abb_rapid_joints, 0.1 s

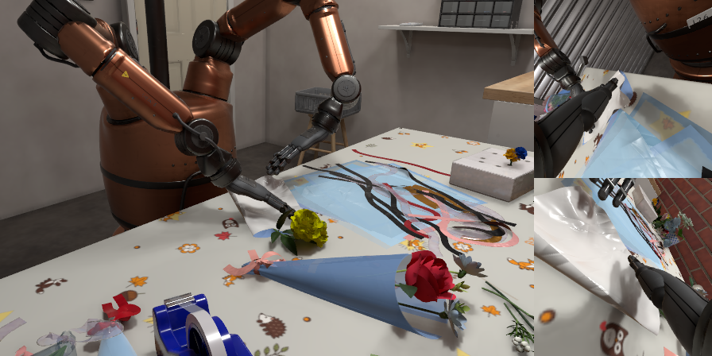R joints 42 59 34 109 -108 10 28, 488 -151 741, 1 1 -100, 69 72 1, 25, tips 47 87 62, 23 121 81, 4 129 86, -15 122 82. L joints -6 56 -11 95 36 48 -136, 445 54 789, -1 -3 -100, 31 95 -4, 25, tips 46 -87 62, 22 -120 81, 4 -129 86, -14 -122 82. Torso joints 70. Camera 1054 -745 1148, -62 70 -35, 74 67 1
T_ROB_R: MoveAbsJ [41.8,59.1,33.9,109.0,-108.2,10.4,28.3], vmax, fine, tool0;
T_ROB_R: g_MoveTo 24.8;
T_ROB_R: Set_thumb [46.9,87.5,62.1];
T_ROB_R: Set_index [22.8,120.9,81.3];
T_ROB_R: Set_middle [3.6,128.8,85.7];
T_ROB_R: Set_ring [-14.9,121.5,82.1];
T_ROB_L: MoveAbsJ [-6.4,55.8,-11.2,95.4,36.3,48.3,-136.2], vmax, fine, tool0;
T_ROB_L: g_MoveTo 24.9;
T_ROB_L: Set_thumb [46.2,-87.1,62.4];
T_ROB_L: Set_index [22.2,-120.4,81.3];
T_ROB_L: Set_middle [4.2,-128.8,86.0];
T_ROB_L: Set_ring [-14.5,-121.6,81.7];
Set_torso [70.3];

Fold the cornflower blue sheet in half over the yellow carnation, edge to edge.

T_ROB_R: MoveAbsJ [41.2,59.0,33.4,108.9,-107.5,10.3,27.9], vmax, fine, tool0;
T_ROB_R: g_MoveTo 23.5;
T_ROB_R: Set_thumb [46.4,87.5,62.2];
T_ROB_R: Set_index [22.8,120.9,81.5];
T_ROB_R: Set_middle [3.6,125.8,87.7];
T_ROB_R: Set_ring [-14.9,121.6,81.7];
T_ROB_L: MoveAbsJ [-6.8,56.5,-10.9,95.2,36.1,48.1,-136.3], vmax, fine, tool0;
T_ROB_L: g_MoveTo 24.3;
T_ROB_L: Set_thumb [46.5,-87.1,62.1];
T_ROB_L: Set_index [22.5,-120.1,80.8];
T_ROB_L: Set_middle [4.0,-128.3,86.4];
T_ROB_L: Set_ring [-14.5,-120.8,82.8];
